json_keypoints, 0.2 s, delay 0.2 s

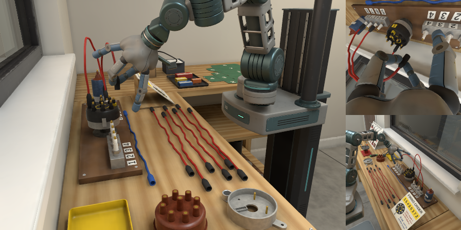R 627 138 1077, 51 -50 -70, 76 65 9, 8, tips 0 -17 156, 97 0 156, 0 10 156, -97 0 156. Base. Camera 755 963 1283, -32 -88 -36, -94 34 -2
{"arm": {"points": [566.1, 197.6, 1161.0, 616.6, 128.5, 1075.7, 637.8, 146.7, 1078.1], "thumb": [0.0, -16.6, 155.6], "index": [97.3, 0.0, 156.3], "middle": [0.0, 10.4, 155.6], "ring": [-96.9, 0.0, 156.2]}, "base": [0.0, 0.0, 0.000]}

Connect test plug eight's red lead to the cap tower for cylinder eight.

{"arm": {"points": [606.1, 150.3, 1142.8, 660.3, 84.1, 1058.1, 675.3, 97.1, 1059.8], "thumb": [0.0, 5.1, 142.8], "index": [97.2, 0.0, 156.3], "middle": [0.0, -19.5, 134.6]}}
